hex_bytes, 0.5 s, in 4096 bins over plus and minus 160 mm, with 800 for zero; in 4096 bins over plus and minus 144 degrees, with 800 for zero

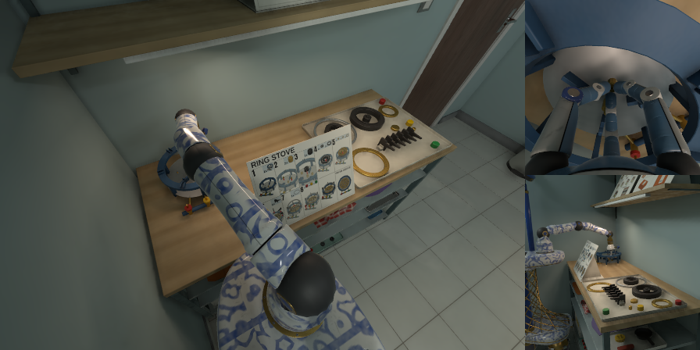R -277 751 652, -4 100 6, 65 7 -76, 8, tips 0 -12 146, 10 5 146, -12 4 147. Base. Camera 1599, 0 79 61, 100 0 0

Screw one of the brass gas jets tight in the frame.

7FD8007D28047FE806F0A8008008007FC81280B8338227FB800800800
